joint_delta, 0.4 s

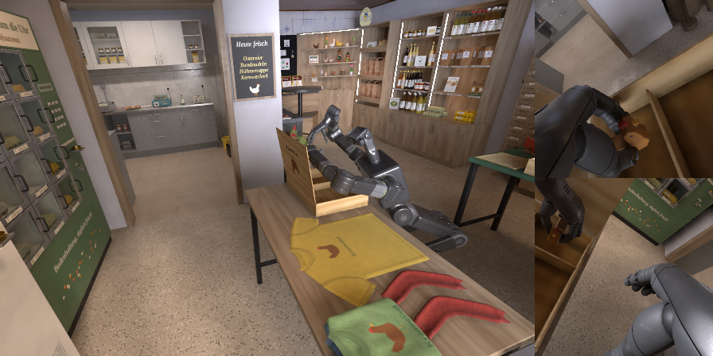R joints 151 57 -64 109 -76 110 -132, 437 -243 1034, 0 1 -100, 98 18 0, 96, tips 15 -12 123, 21 106 124, 4 106 125, -13 107 122, -28 104 102. L joints 136 23 -87 88 108 -63 3, 572 -43 885, 1 -2 -100, -42 91 -2, 17, tips 15 -29 124, 24 -61 125, 6 -62 126, -10 -43 56, -22 -42 51. Torso joints 54. Base. Camera 719 1405 1543, 4 -91 -42, -100 -2 -6

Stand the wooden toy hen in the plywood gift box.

R498501499502499498500500 L474507477525481535497485t501486496i499508498m500507497r500500500l501500500 T501 B500500500
